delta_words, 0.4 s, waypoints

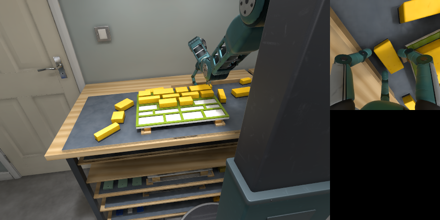R 202 481 974, 2 99 -12, -76 -6 -65, 71, tips 0 -45 153, 37 21 152, -39 22 153. Base. Camera 1404, -3 55 83, 100 5 0

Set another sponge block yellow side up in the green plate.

R down 4 tipaway 0 close 8t500506500i496497501m505498500 B500500499
